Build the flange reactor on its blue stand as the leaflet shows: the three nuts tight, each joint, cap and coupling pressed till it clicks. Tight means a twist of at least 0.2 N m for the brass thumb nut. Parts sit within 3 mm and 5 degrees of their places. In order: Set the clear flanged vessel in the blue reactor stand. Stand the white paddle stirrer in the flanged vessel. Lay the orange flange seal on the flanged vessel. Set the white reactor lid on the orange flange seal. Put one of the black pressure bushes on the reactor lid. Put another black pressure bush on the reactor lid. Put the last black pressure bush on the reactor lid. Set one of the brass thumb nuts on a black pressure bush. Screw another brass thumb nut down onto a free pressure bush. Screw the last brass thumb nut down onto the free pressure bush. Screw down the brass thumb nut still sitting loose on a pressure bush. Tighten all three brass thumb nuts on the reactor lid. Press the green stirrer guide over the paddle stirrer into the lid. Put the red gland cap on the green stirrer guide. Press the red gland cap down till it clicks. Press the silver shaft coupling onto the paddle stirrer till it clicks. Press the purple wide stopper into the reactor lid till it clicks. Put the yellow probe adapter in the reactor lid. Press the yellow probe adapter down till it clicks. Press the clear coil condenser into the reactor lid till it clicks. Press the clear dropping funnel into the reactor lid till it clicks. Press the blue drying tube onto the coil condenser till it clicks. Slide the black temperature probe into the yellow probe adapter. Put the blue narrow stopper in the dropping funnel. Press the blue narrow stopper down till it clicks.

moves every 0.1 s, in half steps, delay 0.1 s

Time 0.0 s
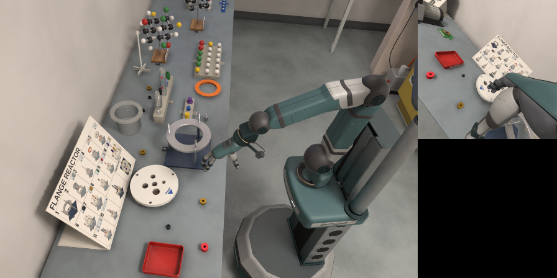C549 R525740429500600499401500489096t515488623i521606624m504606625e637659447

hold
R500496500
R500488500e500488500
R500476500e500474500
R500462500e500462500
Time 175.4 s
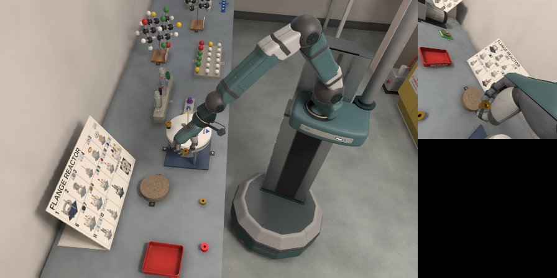C549 R494738450501600500406501466018t515530624i521561625m504564625e586630488

B460500500
B467500500
B476500500
B485500500
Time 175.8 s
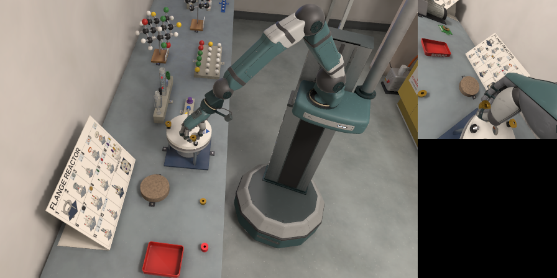C549 R500738465501600500406501466018t515530624i521561625m504564625e591630502

B493500500
hold
R500500500
hold
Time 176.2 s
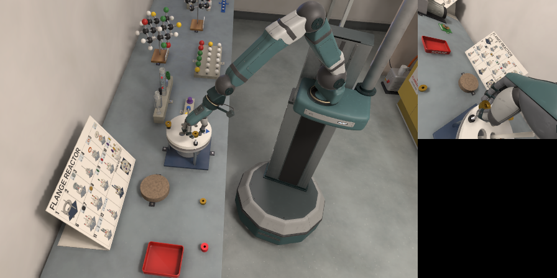C549 R501738467501600500406501466018t515530624i521561625m504564625e592630503

hold
R501508504
R501518506500502500500
R501522508
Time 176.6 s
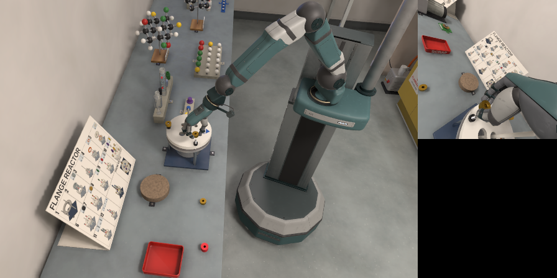C549 R501740468501600500406501467018t515530624i521561625m504564625e591631503

R501522508
R503522509
R501522508500502500500
R501520508
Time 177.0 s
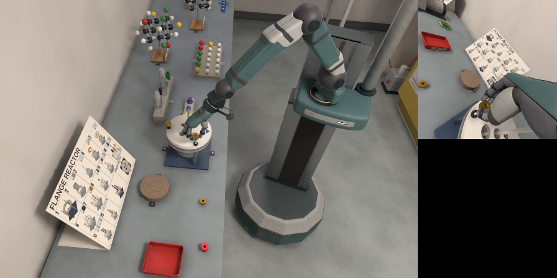C549 R501745469501600500405501468018t515530624i521561625m504564625e589632503

R501520508
R501522506
R502522502
R500522500
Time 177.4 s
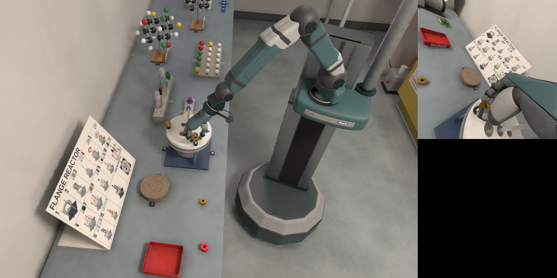C549 R502749471501600500405501468018t515530624i521561625m504564625e587634503

R500520500
R500512500
hold
hold
R511508506t501509498i500493498m500498500
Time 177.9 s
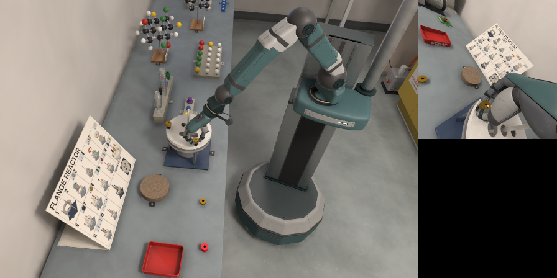C549 R501751471500600500405501468018t515529624i521561625m504563625e585635502

R520512515500502500500t500503499i500498499m500499500
R520512539500506500500t500498500i500501500m500501500
R510510556500510498500t500494500i499500499m500501499
R472506536500508498500
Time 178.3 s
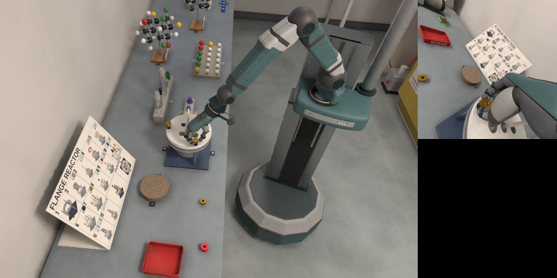C549 R503752474499600500404499471025t516531624i523574627m504566625e586634504

R440502497i499491498
R461500464500496500500i500500499
R503502450500490500500t500499501i500502500
R521498440500488500500i500502500
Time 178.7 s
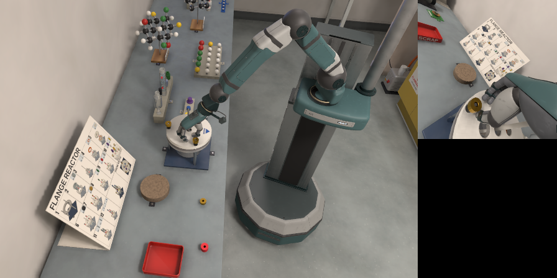C549 R496753473500600500404500471026t510525623i521566625m504567625e582637503

R520498436500488500500t509502501
R538500463t512510500
R564502507t506509499
R542496541500504502500t501502499
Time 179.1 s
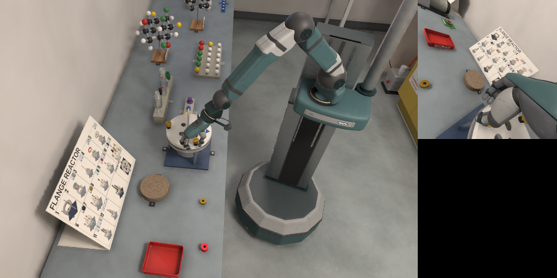C549 R503753465501600500406501465027t516525625i521567625m504567625e586635500

R499496550500510500500t498500500m500501500
R478502563500514498500t498499500m499495499
R483502574500514498500m499490497
R463500545500510500500m500490497
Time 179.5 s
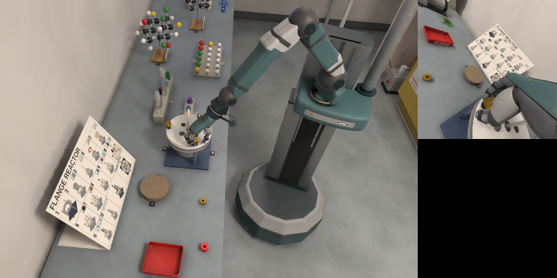C549 R504753474500600500404500470032t516526624i522575626m504571626e586634504

R437498501500504500500i499490499m500498500
R457502463500496500500i500497500m500501501
R503502450500490500500
R523498441500488502500i500501500
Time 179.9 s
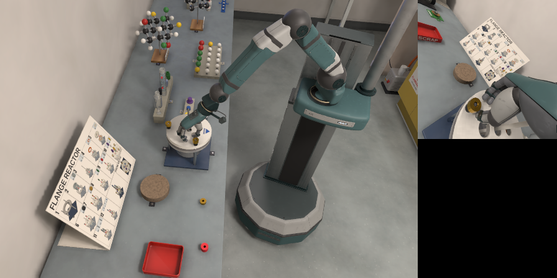C549 R496753473500600500404500471027t510525624i521567625m504567625e582637503

R520498436500488500500t510501501
R538500461500492500500t513508500
R564502505t507509499
R542496541500504502500t501502500
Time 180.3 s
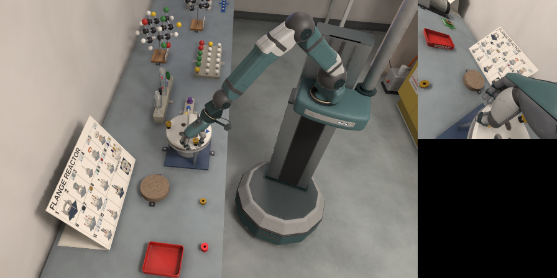C549 R503753465501600500407501464028t516525624i521568625m504567625e586635500

R496496552500510500500t498500500
R478504563500514498500
R483504574500516498500m498490497
R463500545m499490497
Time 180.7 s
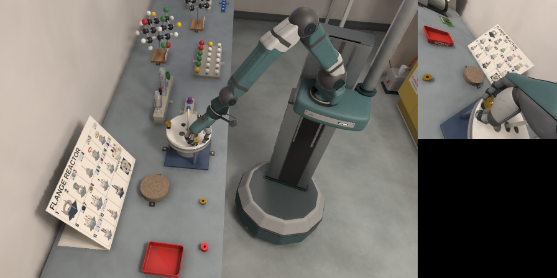C549 R504753474500600500404500470032t516526624i522576627m504571626e586634504

R435498504i499490498m500498499
R440502485i500496499
R473502494500500500500i500499500m500502501
R498498502
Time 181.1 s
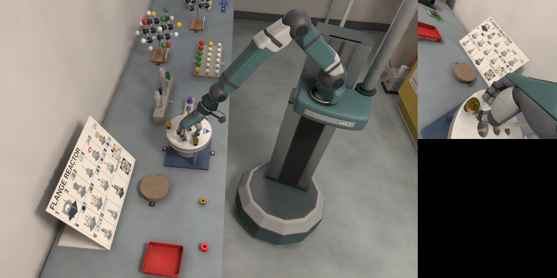C549 R494753476501600500404501473026t515526624i521567625m504567625e581638504

Ri500501500
R501502496
R515502478500496500500
R531498456500490500500
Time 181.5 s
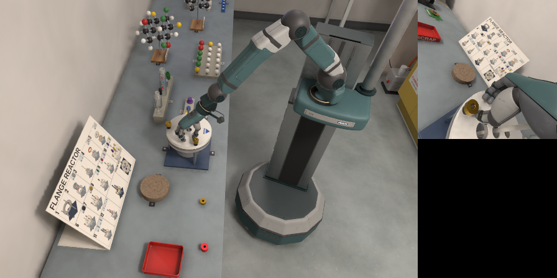C549 R494753475500600500404500473027t515526624i521568625m504568625e582638503

R527498439500488500500
R518500434500488500500t508501501
R538500463500492500500t513509500
R564502507t507509499
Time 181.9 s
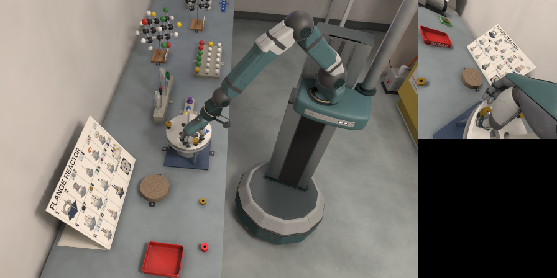C549 R500753464500600500406500465031t514522625i521568625m504568625e584637500

R541496538500504502500t501502500
R497498550500510500500t498500500
R478502563500514498500
R483502574500516498500m499490497
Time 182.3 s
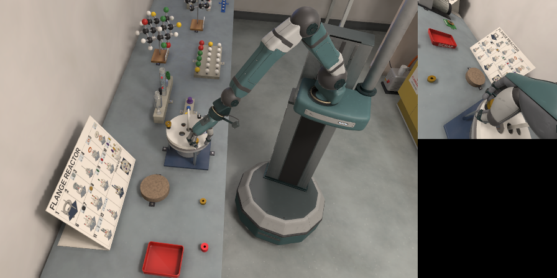C549 R505753470499600500405500468031t516526624i521568625m505576627e586634503

R463500543i499495500m500491497
R437500501i499490499m500498499
R457502463500496500500m500501501
R503502450500490500500i500499500
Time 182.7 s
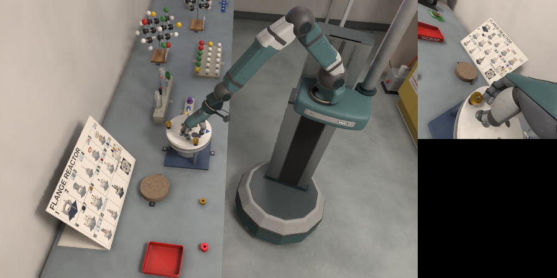C549 R496753476500600500404500473026t515526624i521567625m504566624e582638504

R523498441500488502500i500501500
R520500436500488500500t510501501
R538500461500492500500t514507500
R564502505t508509499
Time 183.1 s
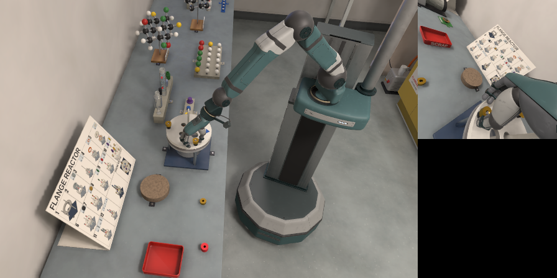C549 R500753464500600500406500465031t514522625i521568625m504568626e584637500

R542496541498504502500t501502500
R496496552500510500500t498500500
R476502563500514498500t497499500
R480502576500516498500m498490497
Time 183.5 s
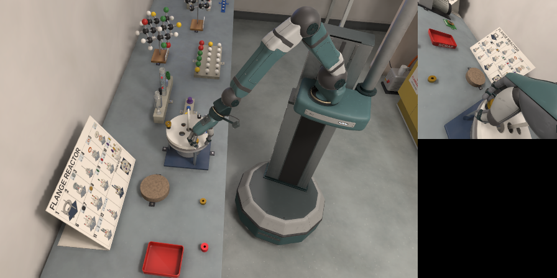C549 R505753470499600500405500468031t517526624i521568625m505576628e587634503

R463500545m499490497
R437502501i498490499m500497499
R457504463500496500500m500501500
R503502450500490500500i500499500
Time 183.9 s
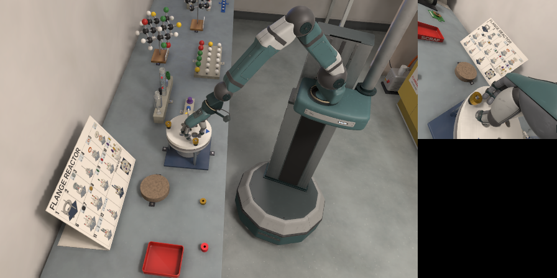C549 R496753476500600500404500473026t515526624i521568625m504566625e582638503

R523496441500488502500
R512498435500488500500t509501501
R498500447500492500500t515507501
Rt511512499
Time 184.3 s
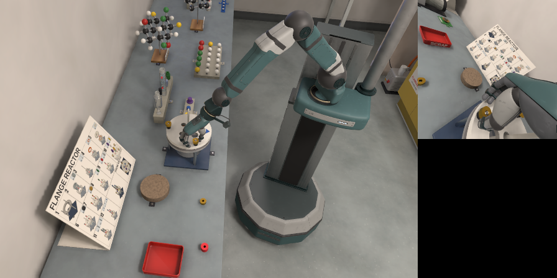C549 R499753464500600500406500465032t512520625i521567625m504568625e583638499

Rt503504499
Rt498500500
hold
hold
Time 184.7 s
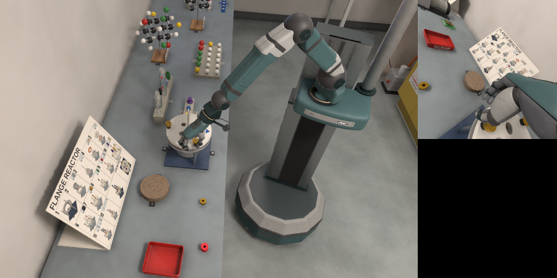C549 R498753463500600500406500465026t517526624i521567625m504568625e583638499

R500500502
R500500502
hold
hold
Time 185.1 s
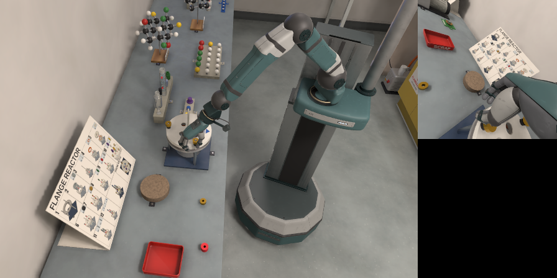C549 R498753463500600500406500465027t515526625i521567625m504568625e583638499

hold
R500480500t500495500i500506500m500506500
R500460498
R503456494
R504470488500498500500m500501500
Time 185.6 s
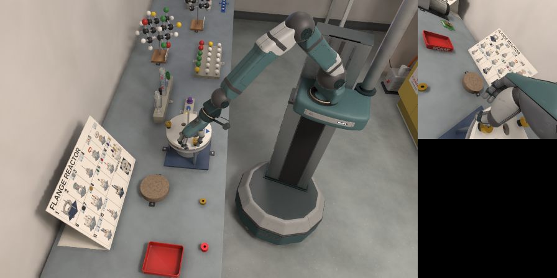C549 R498748463500600500406500465036t515522625i521572625m504573625e585636500

R508500475500494500500
R512526459500492500500
R519550442500488500500
R522564433500486500500
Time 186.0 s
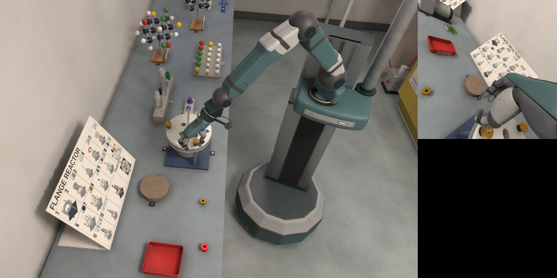C549 R500748458500600500408500461037t515521625i521573625m504573625e585636498

R523572427500486500500
R523570425500486500500
R525570425500486500500
R525570425500486500500
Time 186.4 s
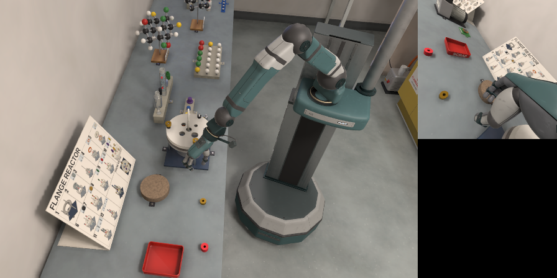C549 R505764442500600501413500451037t515521625i521573625m504573625e580647487

R527570427498488500500
R525566429498488500500
R519552442500490502500
R514536460500492502500
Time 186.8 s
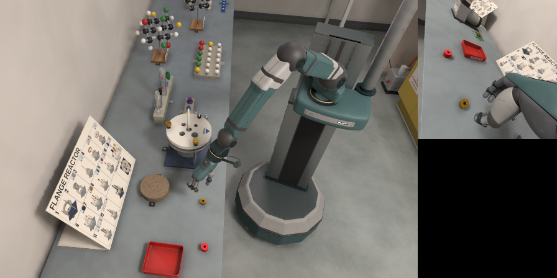C549 R510778428501600500417501444037t515521625i521573625m504573625e577657478

R509518479
hold
hold
R500500500500500500500
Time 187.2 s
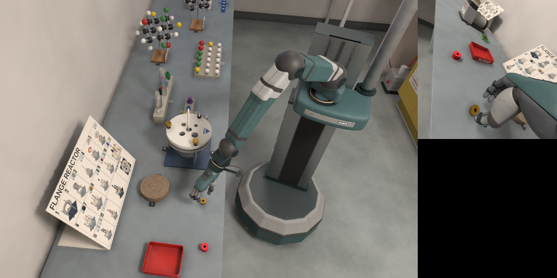C549 R511781424500600500419500441037t515521625i521573625m504573625e577659476

R500504498
R500524498
R500544500
R500552500
R500546500
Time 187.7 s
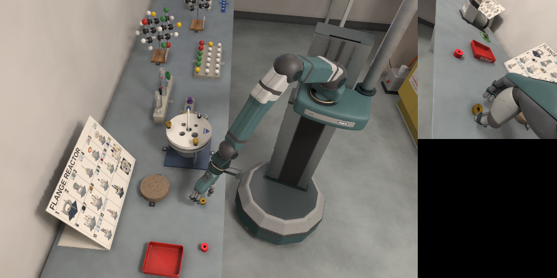C549 R511787424500600500419500441037t515521625i521573625m504573625e575665474

R500528500
hold
R500500500
hold
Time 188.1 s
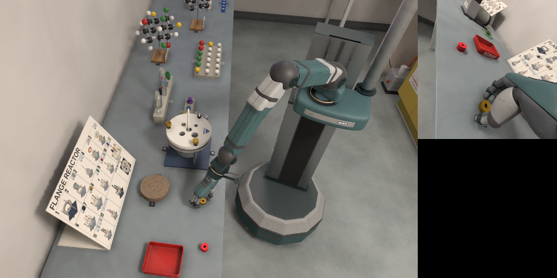C549 R511792424500600500419500441038t515521625i521573625m504573625e574668474

R500500500
hold
Rt500506500i500495500m500496500
hold
Rt500506500i500495500m500496500
Rt500505500i500495500m500496500
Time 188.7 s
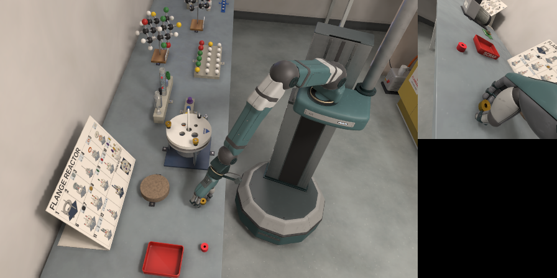C549 R511792424500600500419500441028t515526625i521568625m504569625e574668474

Rt500505500i500495500m500496500
Rt500505500i500495500m500496500
Rt500503500i500494500m500496501
Rt500500499i500500499m500496500
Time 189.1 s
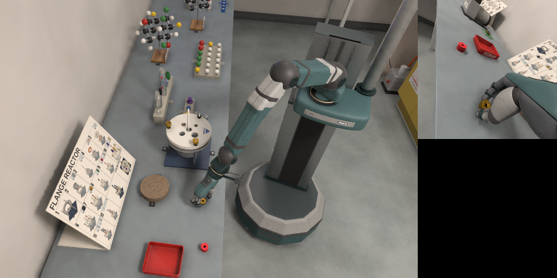C549 R511792424500600500419500441021t515529625i521564626m504565625e574668474

Rt500503499i500498499m500500499
Rt500509498i500495499m500500499
Rt501515496i499492498m500498499
Ri499492498
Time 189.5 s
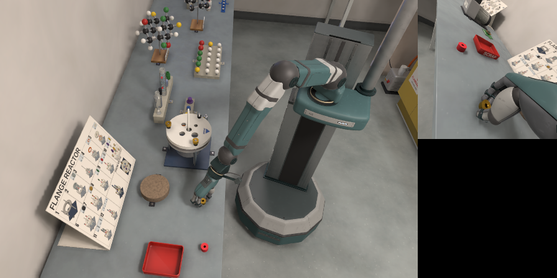C549 R511792424500600500419500441020t515530625i522563626m504565625e574668474

R500488502m500496499
R501466504i500492497m500495498
R509450520500502500500i500491497
R522444542500504500500
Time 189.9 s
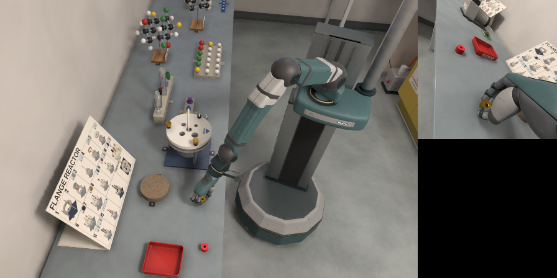C549 R512786425500600500419500442018t515531624i522562625m504565625e575662475

R533444562500508500500t501513496m501495498
R539446575500508498500
R542448583500510498500
R539448589500510500500
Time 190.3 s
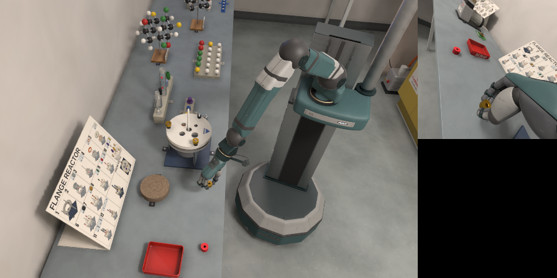C549 R519775440500600500415500447017t515531624i522562625m504565625e581648484

R535446590500512500500
R529444593502514498500
R520442594502516498500
R512442595500518498500
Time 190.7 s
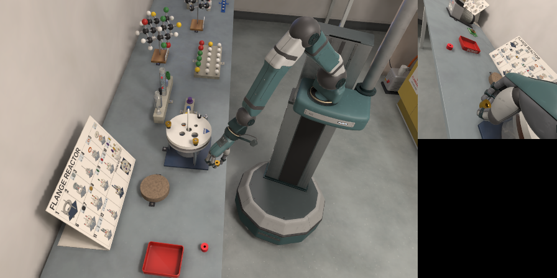C549 R526763458500600499411500455017t515531624i522562625m504565625e589635495

R500444595500520500500
R489446598502520500500
R477452600502522498500
R465460602502524498500
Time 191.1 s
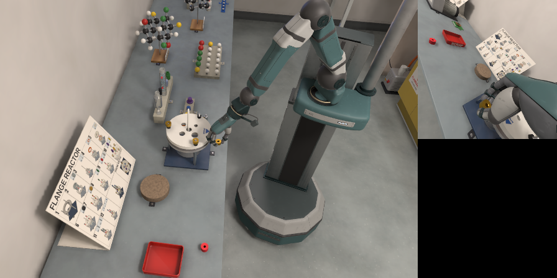C549 R524753477500600499405500469017t515531624i522562625m504565625e597627506

R452468602500524500500
R445474599500524500500
R439478596500524500500
R437482596502522500500
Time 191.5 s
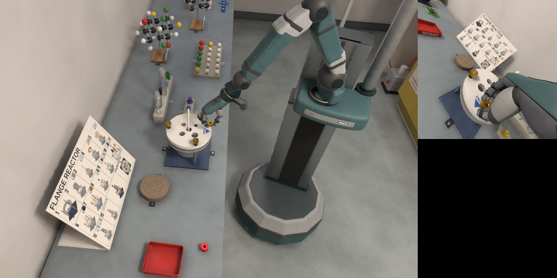C549 R514747497500600499401500486017t515531624i522562625m504565625e597626513

R443486584502518500500
R456490566502514500500
R473494543
R489496521
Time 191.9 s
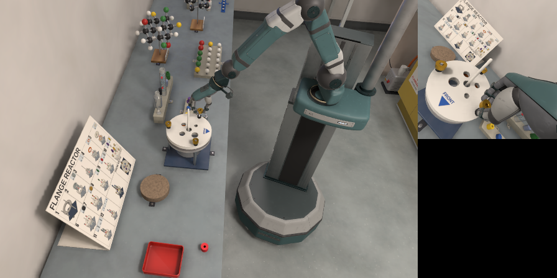C549 R504745510500600500400500496017t515531624i522562625m504565625e593627518

R497498508500502502500t502512497m500494498
hold
hold
R502506500
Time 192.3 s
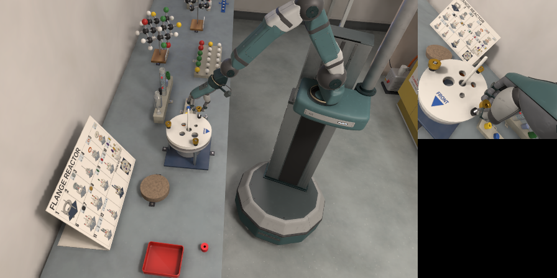C549 R504745511500600500400500497017t516531624i522562625m504564625e593628518

R504514499
R504520499
R502518500
R500518500
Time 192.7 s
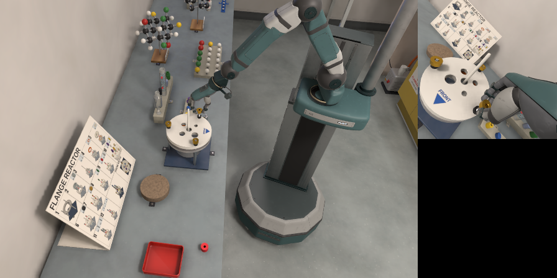C549 R505748511500600500400500496017t516531624i522562625m504564625e591629518

R500518500
R500518500
R500516500
R500510500
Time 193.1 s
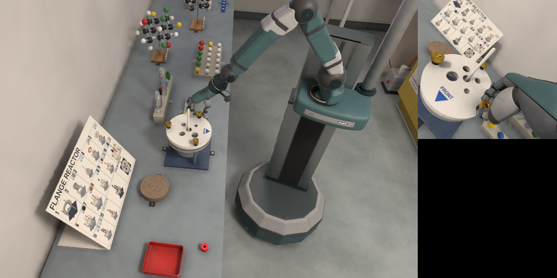C549 R505752510500600500400500496017t516531624i522562625m504564625e589630518

hold
hold
R510506503t500507498i499496499m500498499
R521508509t500501500i500500501m500500501
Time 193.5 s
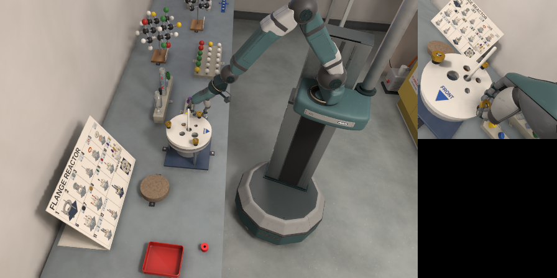C549 R505752511499600500400499496018t516531624i522563625m504565625e589630518

R528510530500506498500t500497500i500502500m500502500
R523508550501510496500t500494500i500501499m500502499
R482506542500508498500
R439502513t500497500m500500499
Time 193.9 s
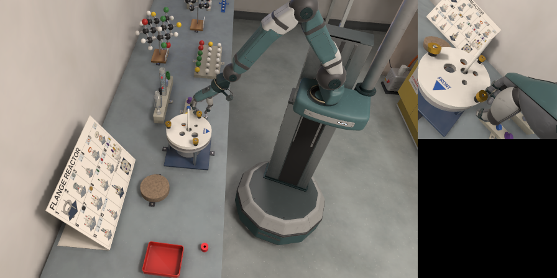C549 R506753517500600500400500501026t517527624i522569626m504568625e589630520

R451500476500496500500t500498500m500499500
R491500452500490500500t499499500i499500500m500499501
R505498438500486500500m500500501
R500498433500486500500t509501501
